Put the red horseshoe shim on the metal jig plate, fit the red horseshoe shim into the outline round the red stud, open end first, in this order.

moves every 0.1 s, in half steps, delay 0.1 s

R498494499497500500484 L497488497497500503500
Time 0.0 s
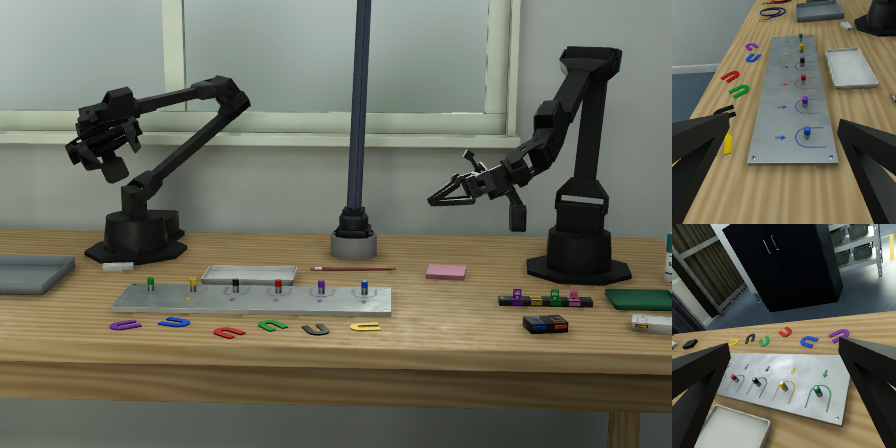C513 R395580730547520414414534461066 L541598696411545502510517598066

R506500490498498496500
R517510477501494490500
R534526458506490484500
R546536440511490481500
R554542428516492482500
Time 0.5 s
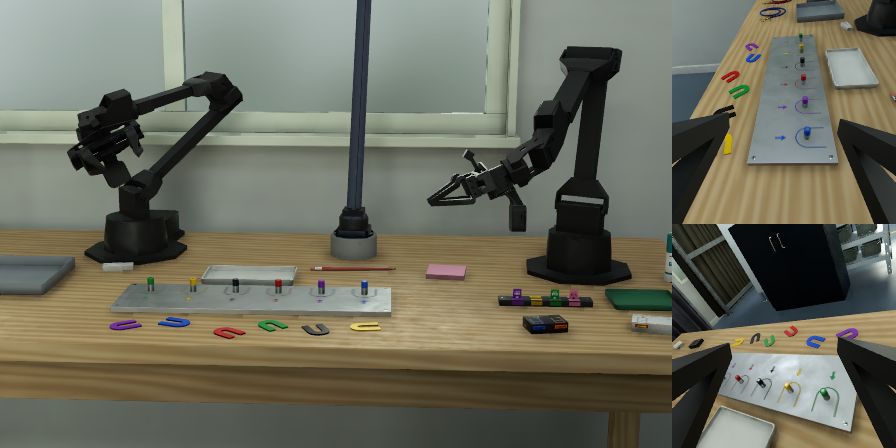C513 R398583727551519416417538458060 L541598696411545502510517598066

R555540421519498487500
R557542415521502494500
R561542413524508500500
R564542407523512507500
R563544404525516511500
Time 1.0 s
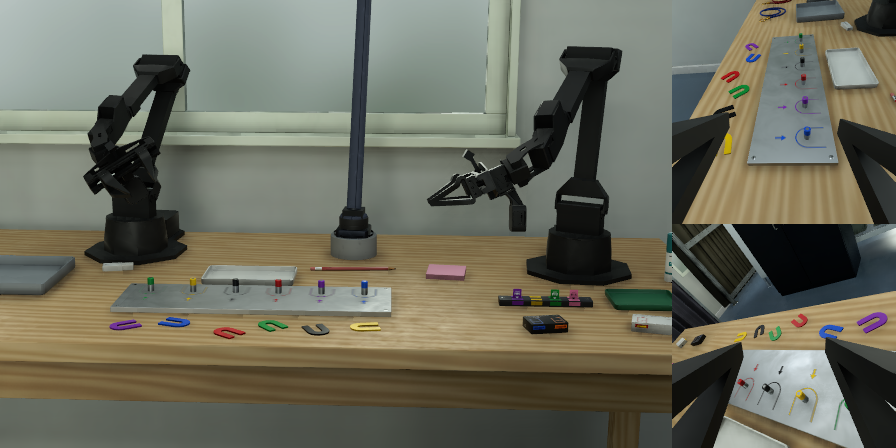C513 R410592712553528420420548464050 L541598696411545502510517598066

R562548403525520516500
R563548401527524521500
R565546406525526524500
R565542411525528524500
R562540419522530524500
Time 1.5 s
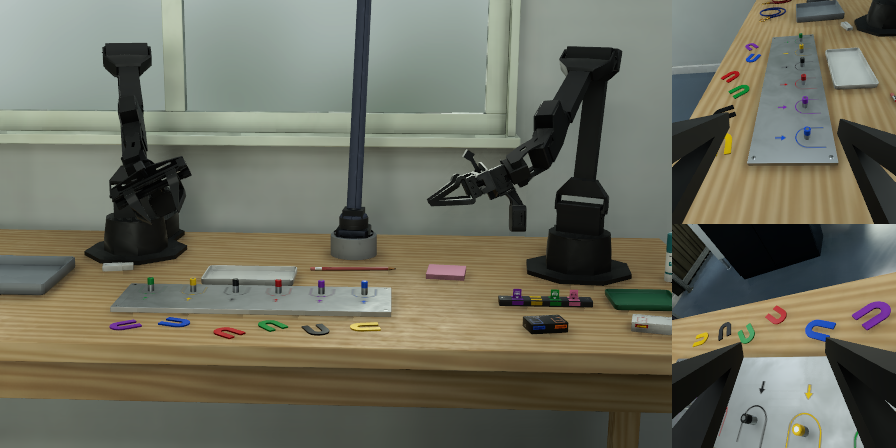C513 R423604694537550422411542484050 L541598696411545502510517598066

R556538422522534524500
R552536426519536524500
R551536431518536526500
R551532431515536523500
R553530429515536523500
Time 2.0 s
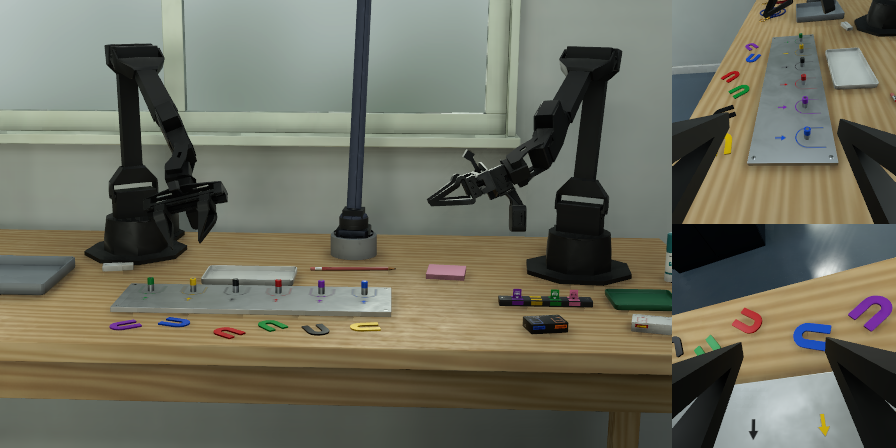C513 R434614680509566426404525511050 L541598696411545502510517598066

R551528431514538520500
R549528437514540517500
R546528440514542515500
R548528438512542513500
R549530437512542510500
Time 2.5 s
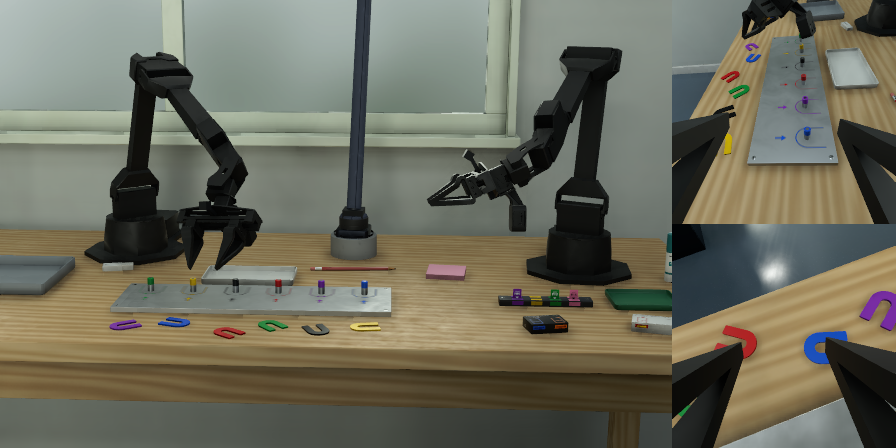C513 R443622668480573435408509538050 L541598696411545502510517598066

R552534436512544508500
R548532447510538503500
R537526460507530501500
R525514474504520498500
hold
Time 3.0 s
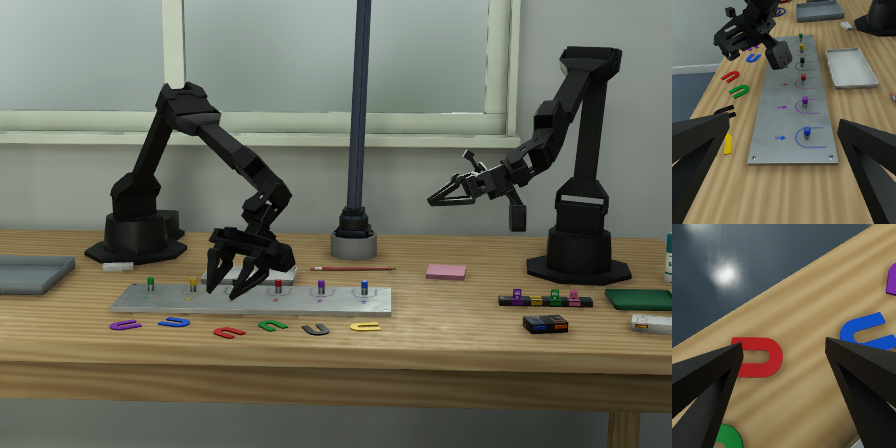C513 R451632658461577450421499561050 L541598696411545502510517598066

hold
R506484492
R506484492496500499476
R502490488497500497500
R498500480497500495500
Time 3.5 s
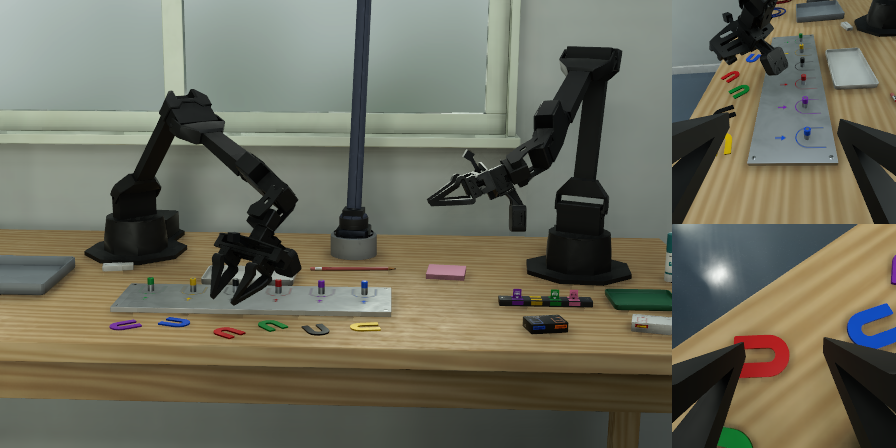C513 R452633657459578452423498564043 L541598696411545502510517598066

R494512476497502492500
R487524476
R484530479498504493500
R489534485
R494538495
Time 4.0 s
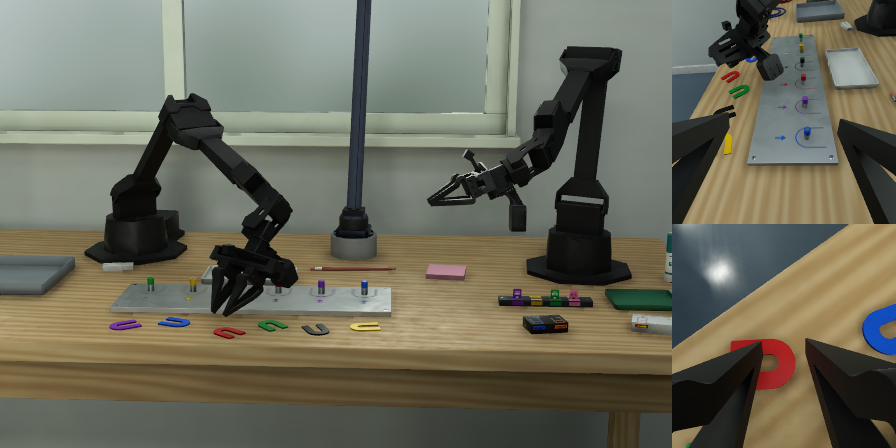C513 R450639654461579453424501564026 L541598696411545502510517598066

R497534500501500498500
R499524502
R498510499
hold
R498502499500500500484
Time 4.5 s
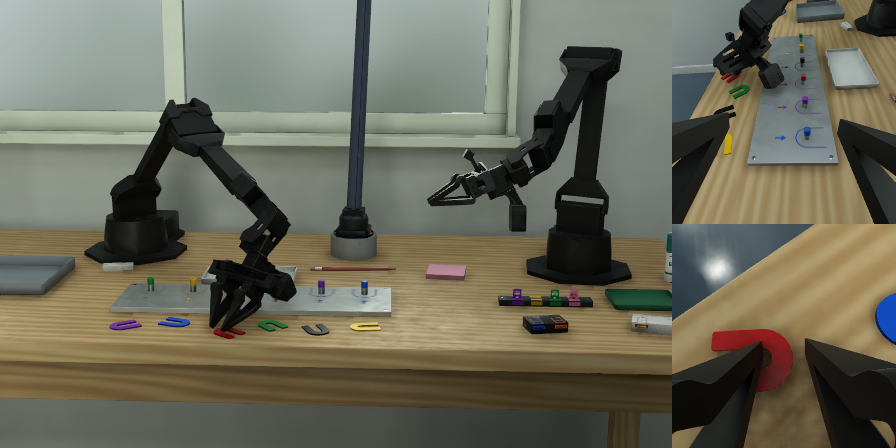C513 R449644655461579453424501565025 L541598696411545502510517598066

hold
R496502499500500500500
hold
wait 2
R494502500500502500495
hold
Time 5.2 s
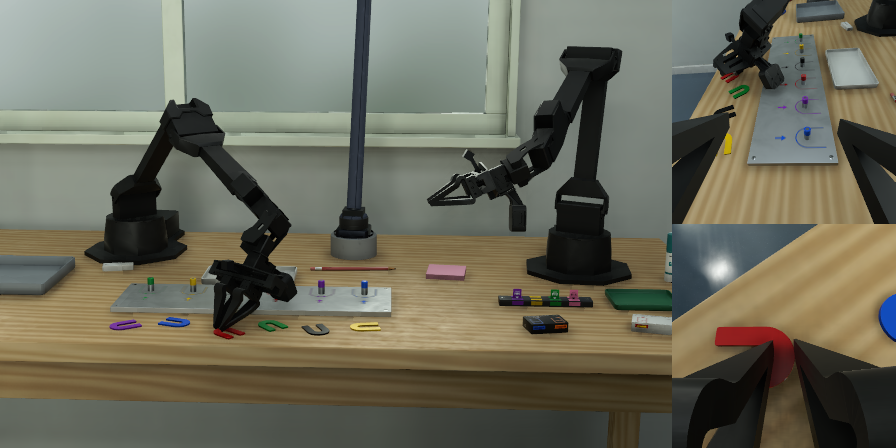C513 R450644654461579453423501564012 L541598696411545502510517598066

hold
hold
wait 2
R501456498493492499500
R507414498484482497500
R512390505479470497500
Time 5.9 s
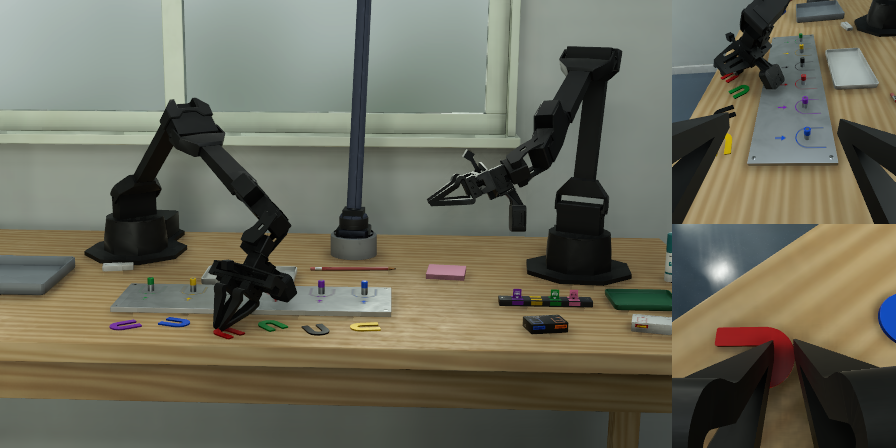C513 R449644655462579451422501562012 L541598696411545502510517598066

R520376507474460499500
R525392511476454500500
R525414516479452503500
R523430517482450503500
R520436517482450503500
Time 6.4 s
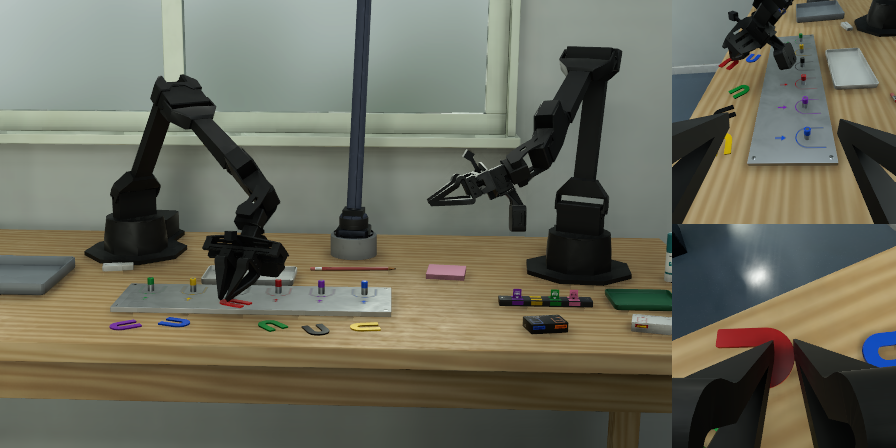C513 R452632658475572436409504541012 L541598696411545502510517598066

R518438516482450503500
R517440517483450501500
R518442518483450501500
R516446519484452500500
R516448519484452500500
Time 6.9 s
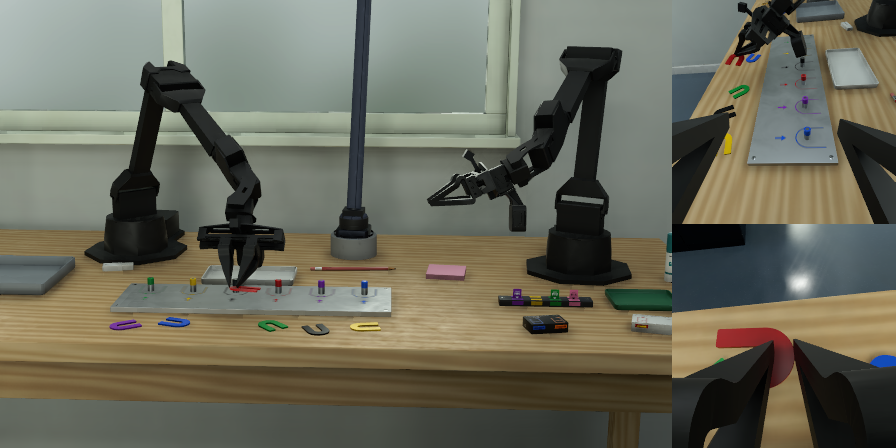C513 R455627663499567425400503504012 L541598696411545502510517598066

R517452517486452501500
R518452518486450501500
R518454518487450500500
R517456520490450499500
R516458521490450499500
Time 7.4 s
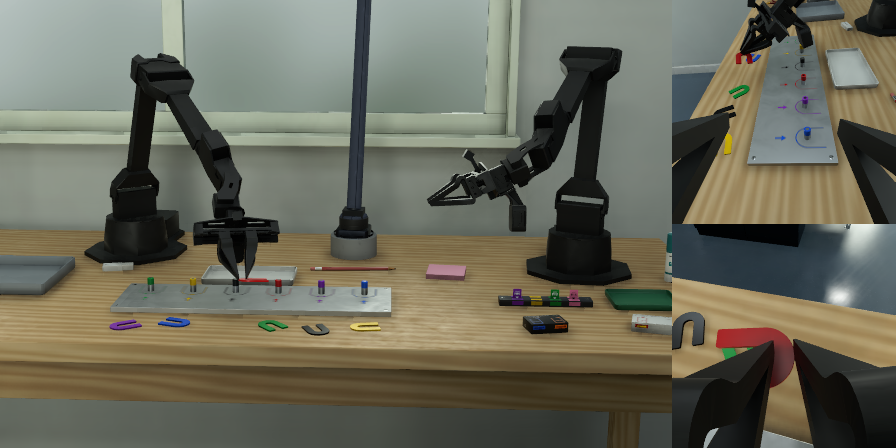C513 R459624667520564426403501474012 L541598696411545502510517598066

R513462519490458499500
R512462513490466497500
R513462509490472497500
R512462508491474498500
R511464512493468499504
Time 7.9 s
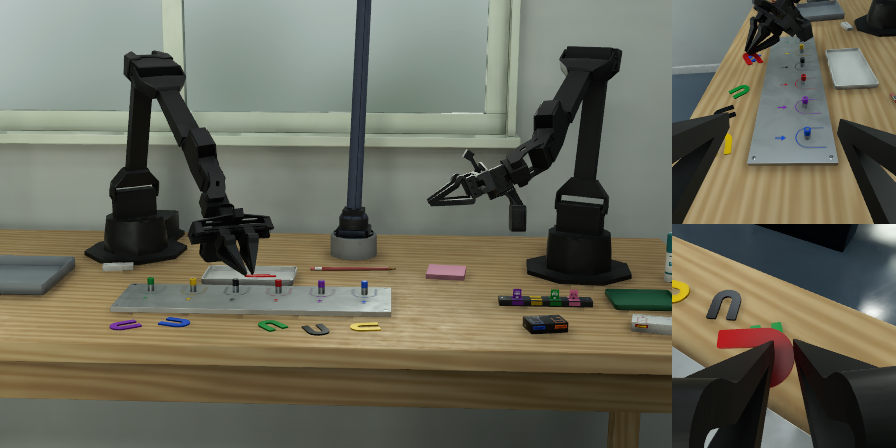C513 R461623671540562432414499449012 L541598696411545502510517598066

R513468519494460500500
R516478521497454500500
R518486518496450505500
R521490518496450505500
R523492517497450503500
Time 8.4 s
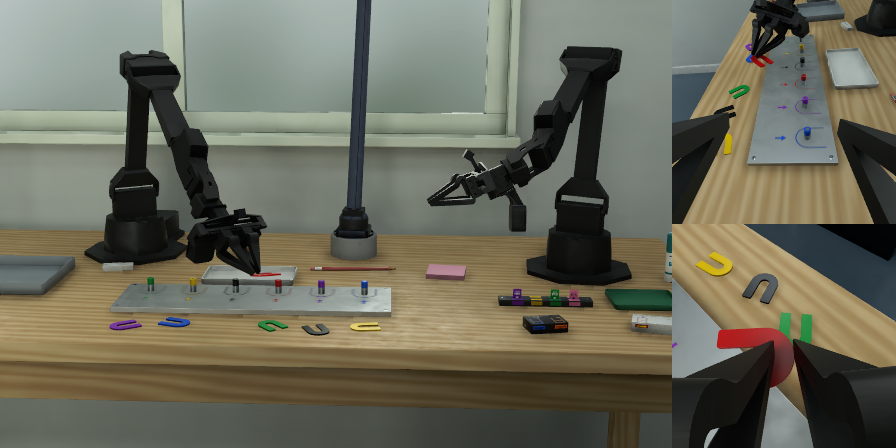C513 R464623675556563447433497426012 L541598696411545502510517598066

R521496518499450502500
R517496517499450502500
R515496516500452503500
R517498514500452506500
R518502513500452506500
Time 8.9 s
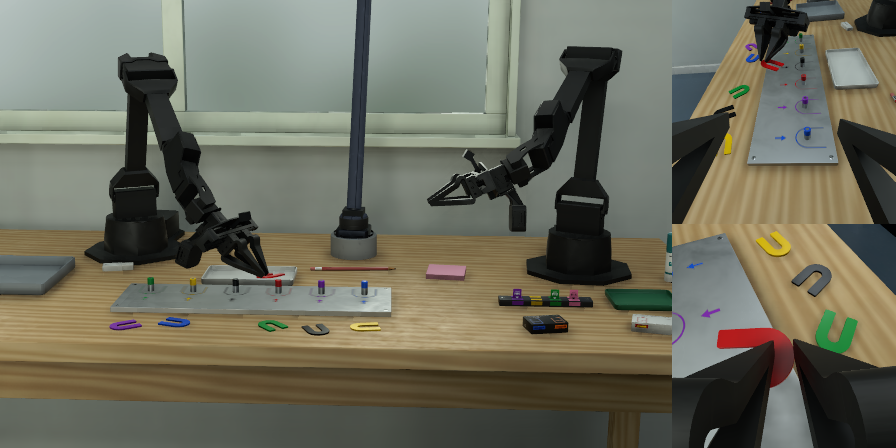C513 R468626680569566470462497408012 L541598696411545502510517598066

R518504513500450506500
R515512513502450507500
R515518513502452507500
R512520510503462505500
R510520506503474505500
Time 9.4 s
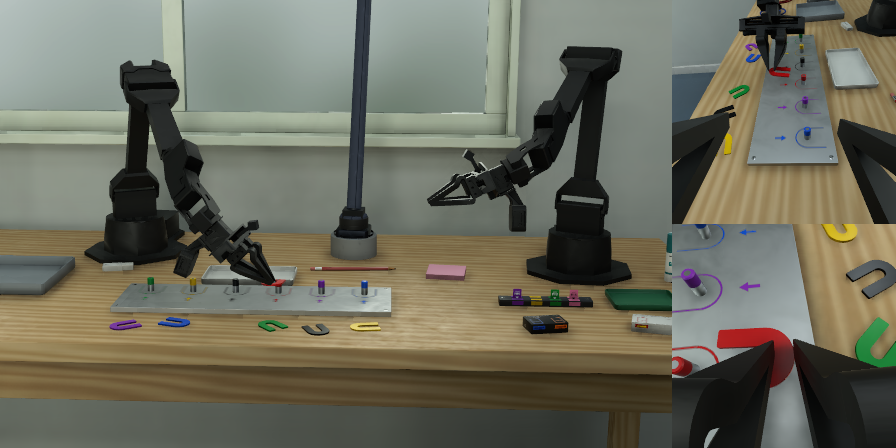C513 R471631684571570495494500400012 L541598696411545502510517598066

R507510498
R505500494
hold
hold
R504502495498500496500
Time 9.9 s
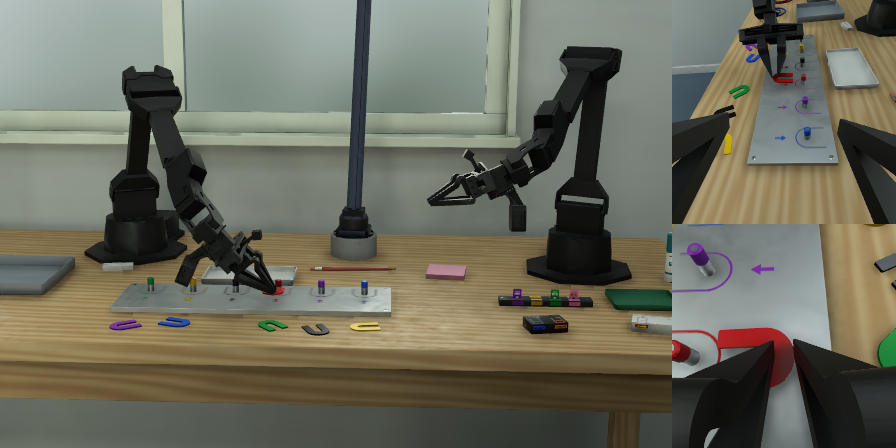C513 R471634685570572500499502400012 L541598696411545502510517598066

R505516497501502496500
R503524497501504496500
R501524496501504498512
R498514496500504497500
hold
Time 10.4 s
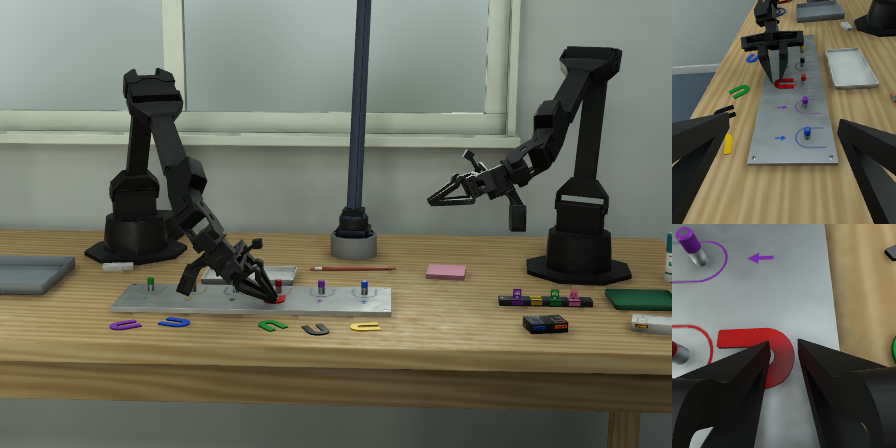C513 R471638685570571501499503400021 L541598696411545502510517598066

hold
hold
hold
R501462496493506496500
R501428496488512492500
R503408497485526490500
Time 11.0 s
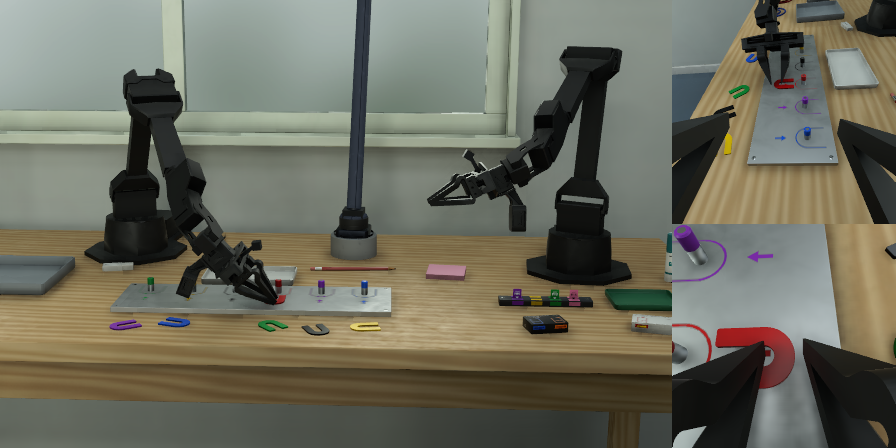C513 R471638685571570500498503400023 L541598696411545502510517598066

R507398495483536489530
R508412499486544488500
R507430504491548489500
R505442504493550489500
R502448504495550490500
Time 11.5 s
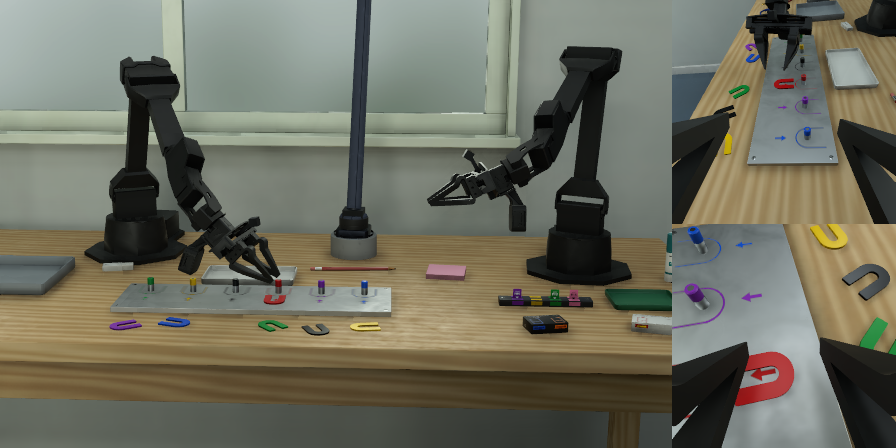C513 R471627686571566478472498404052 L541598696411545502510517598066

R500454503495550490500
R500458503495550490500
R503462503497550492500
R503466503499552492500
R503468505499552492500
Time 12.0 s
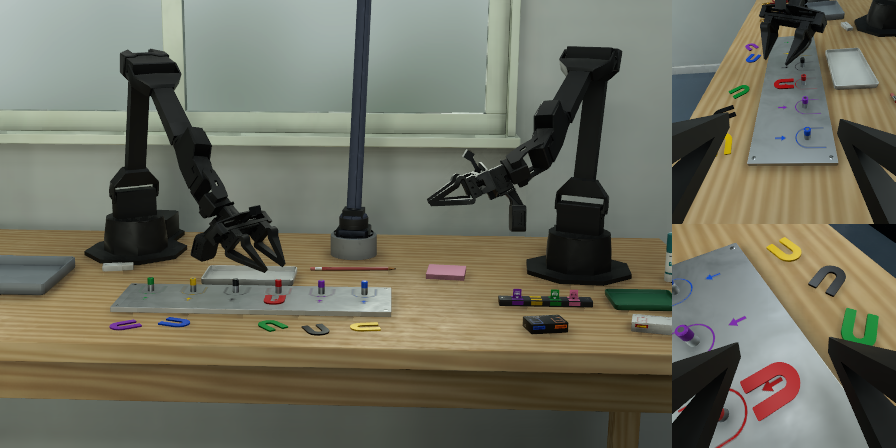C513 R471624686563564457444499417054 L541598696411545502510517598066

R502468504498550493500
R504470501498550493500
R504474498501550493500
R504486501504552495500
R506498502507550498500
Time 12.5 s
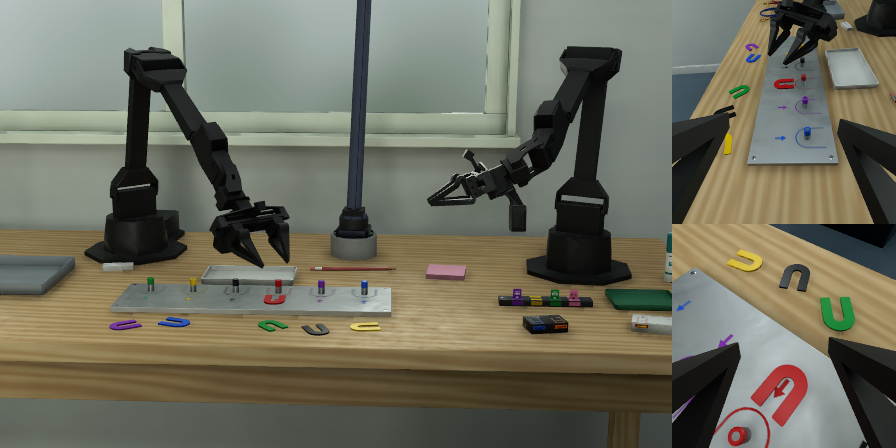C513 R471624687546564439419503441054 L541598696411545502510517598066

R507504501508550499500
R507508501508550499500
R506504500507550498500
R506504500507550498500
R506510500508548499500
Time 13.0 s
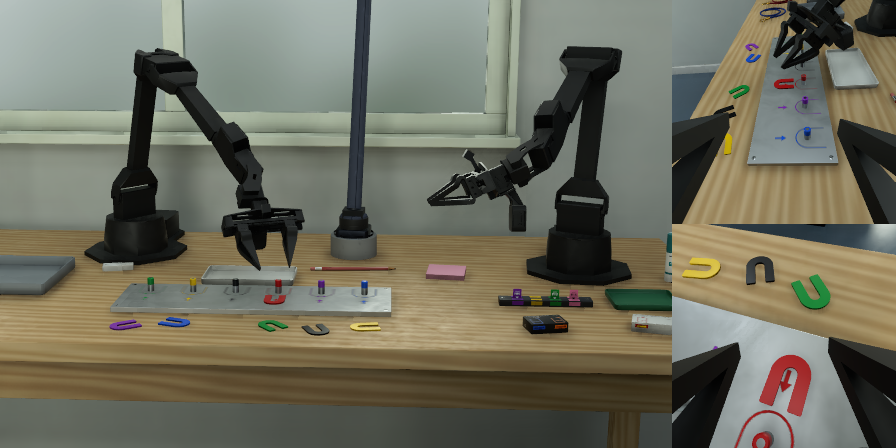C513 R471626689523569431404505472054 L541598696411545502510517598066

R506516500509548502500
R506520500509538502500
R507520501507528504500
R507510498504516501500
hold
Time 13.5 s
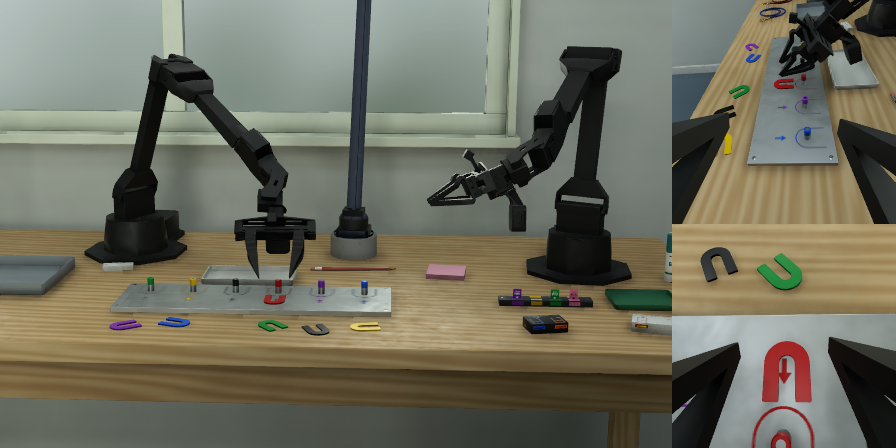C513 R471632690501574433400503501054 L541598696411545502510517598066

hold
hold
R507504495500500497494
R507520495
R507532495501500498500
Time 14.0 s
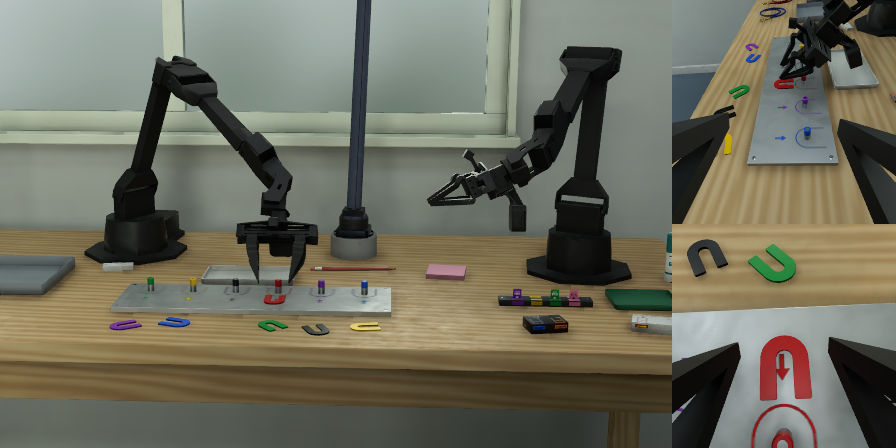C513 R471634690498575434400502505052 L541598696411545502510517598066

R504536495
R498534496502500501500
R494528498
R494518498
hold
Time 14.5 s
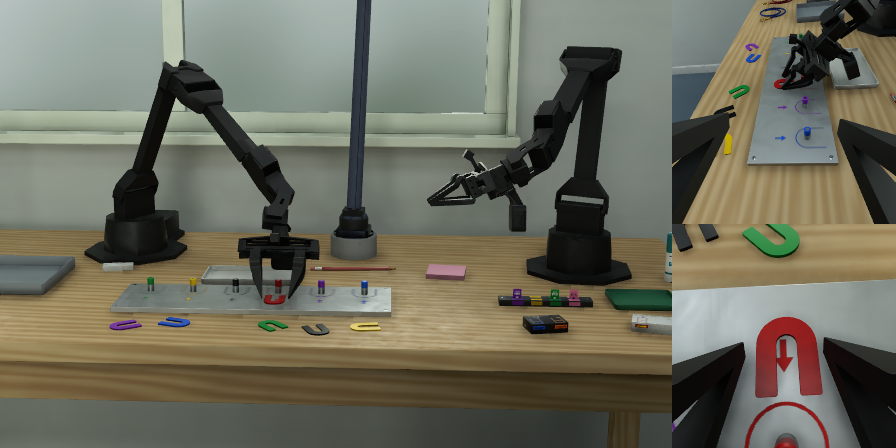C513 R471641690498576435400502505047 L541598696411545502510517598066

R494508498502500501481
hold
hold
hold
hold
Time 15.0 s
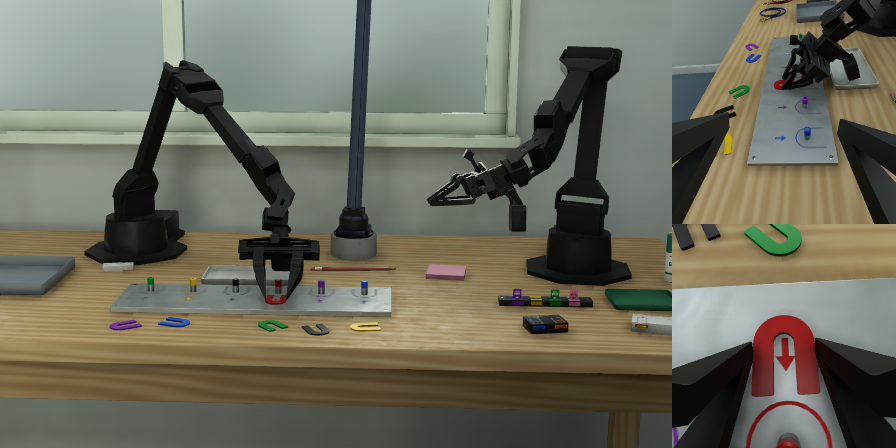C513 R471641690498576435400502505037 L541598696411545502510517598066

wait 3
R497484503498502499500
R502466510495502496500
R504460517
R507460519495502496500
R510462513
R508468506
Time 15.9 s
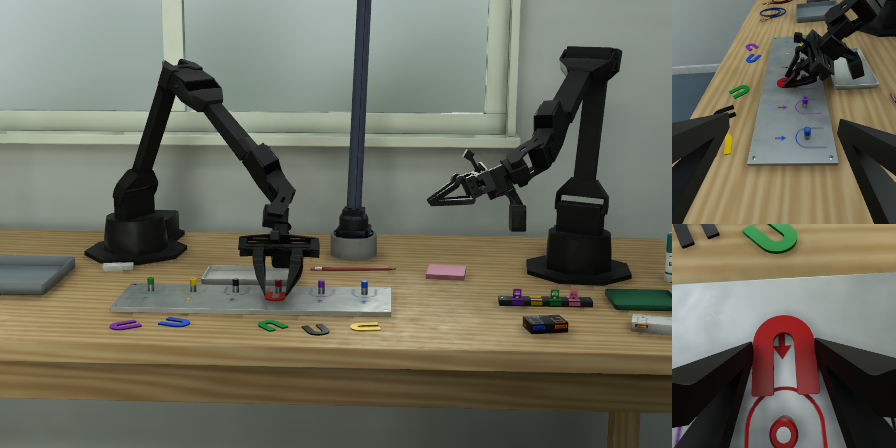C513 R471640693497576435400501506037 L541598696411545502510517598066

hold
hold
R506478502497500495500
R505484507498500496500
R507482511
R510478516
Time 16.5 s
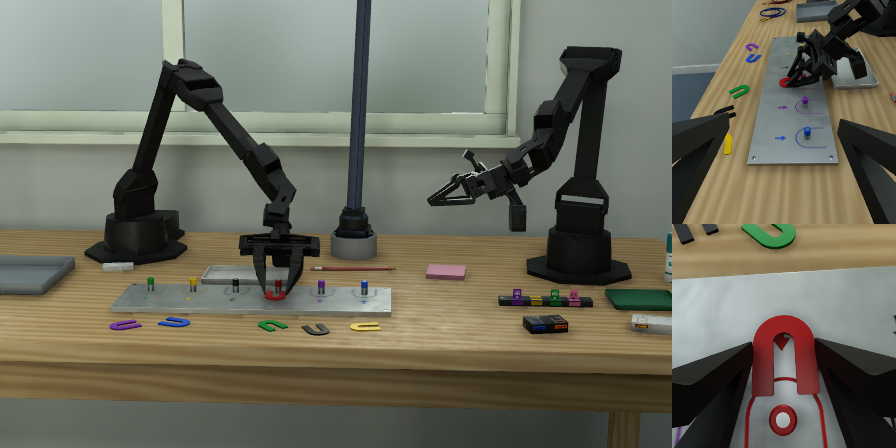C513 R471641694497576435400501507037 L541598696411545502510517598066

R509476526
R508476533
R509478539
R509480539
R513480537495498496500
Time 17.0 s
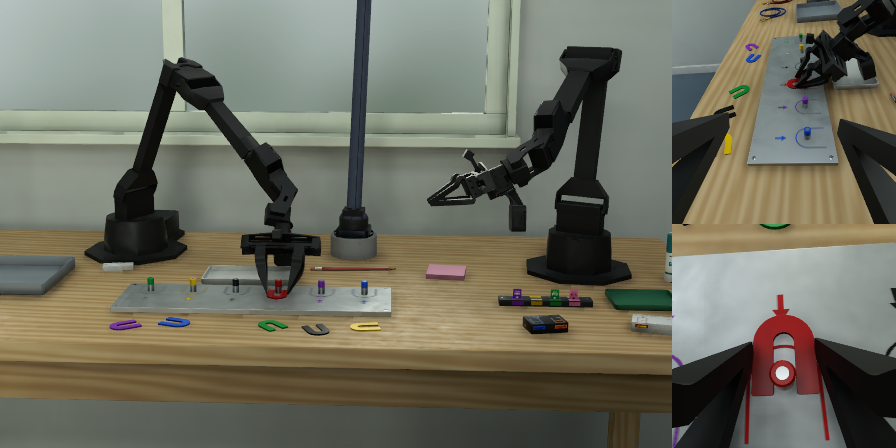C513 R472641699497576436400501507037 L541598696411545502510517598066

R518480537497496497500
R527482536498492496500
R531482534498490496500
R523480519498494496500
R512478505497496495500
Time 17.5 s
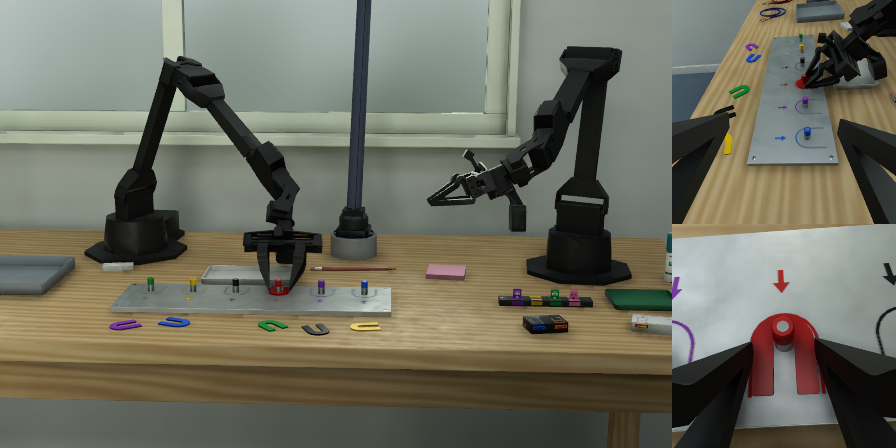C513 R472642704497576435400501507037 L541598696411545502510517598066

R512478502497498495500
R510478501
hold
hold
R510478501498498496513
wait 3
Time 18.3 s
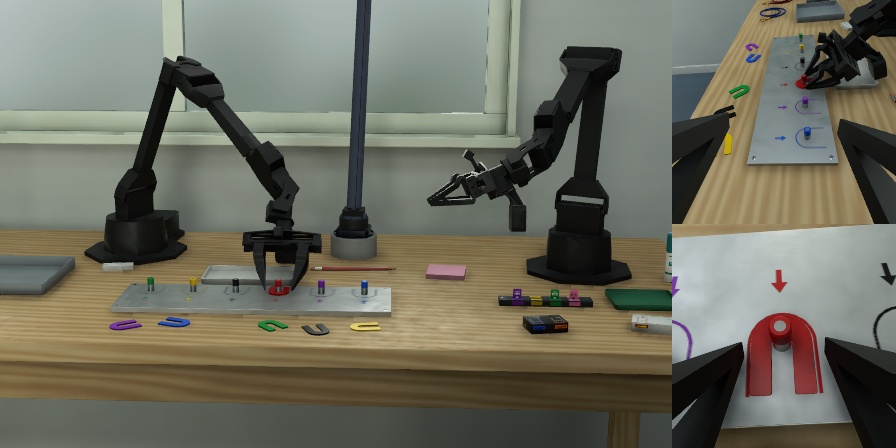C513 R472642704496576435400501507049 L541598696411545502510517598066

R510466501495498493517
R506446500492498491500
R502418501489500485500
R497390503485500484500
R488374511483500489500
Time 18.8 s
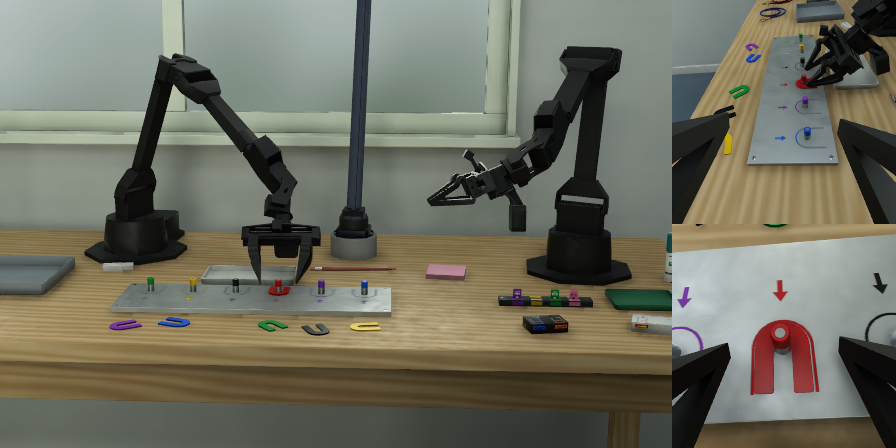C513 R471637705499575434400504507066 L541598696411545502510517598066

R477370517483498496500
R468388522485498503500
R465416520489500507500
R471446515494502508500
R482466508
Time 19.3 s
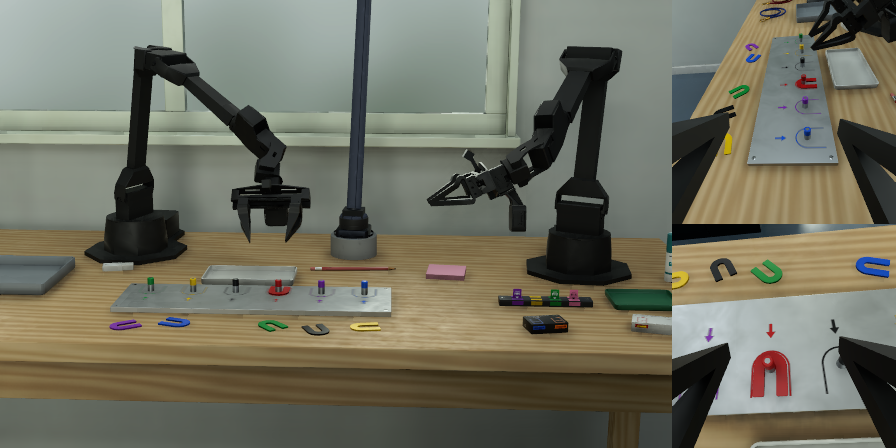C513 R466618708497569428400502506066 L541598696411545502510517598066

hold
hold
hold
hold
hold
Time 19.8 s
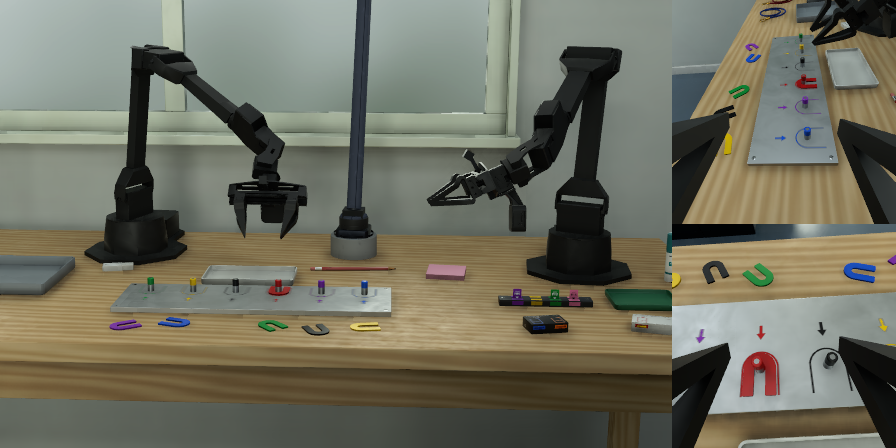C513 R465618708496569428400501507066 L541598696411545502510517598066

hold
hold
hold
hold
hold
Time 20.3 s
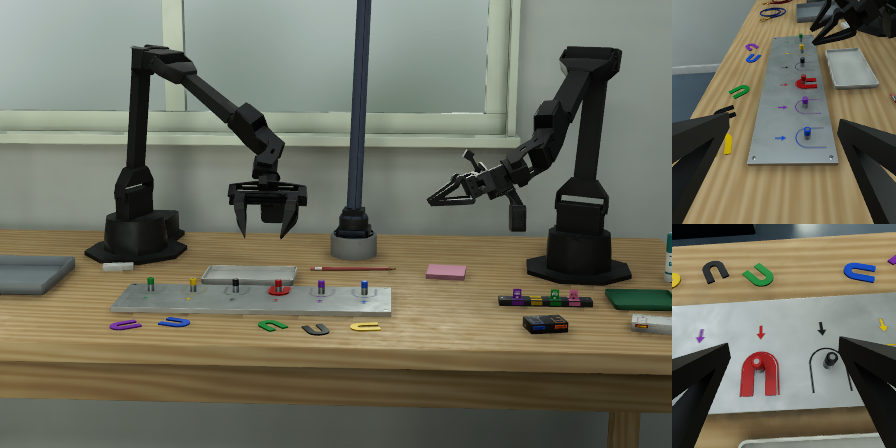C513 R465618708496569428400501507066 L541598696411545502510517598066

done
